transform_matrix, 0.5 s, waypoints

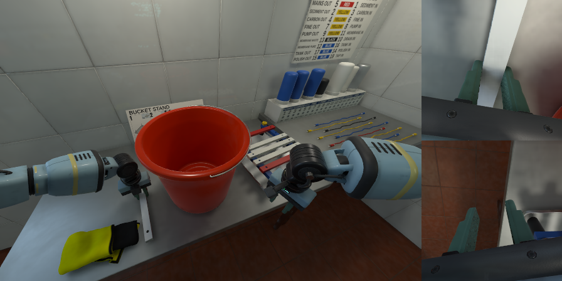R 404 -229 149, 0 0 -100, 79 61 0, 36. L 510 312 12, 0 0 -100, 45 -89 0, 26. Base. Head 0 40. Camera 178 0 615, 77 0 -64, 0 -100 0
right matrix: -0.607 0.795 0.001 0.404 0.795 0.607 0.002 -0.229 0.001 0.002 -1.000 0.149; gripper: 0.036
left matrix: 0.891 0.454 0.002 0.510 0.454 -0.891 -0.001 0.312 0.001 0.002 -1.000 0.012; gripper: 0.026
base: 0.000 0.000 0.000
head: 0.001 0.697

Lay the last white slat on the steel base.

right matrix: -0.607 0.794 0.001 0.404 0.794 0.607 0.002 -0.229 0.001 0.002 -1.000 0.149
left matrix: 0.891 0.453 0.003 0.500 0.453 -0.891 -0.005 0.312 0.000 0.006 -1.000 0.081; gripper: 0.017
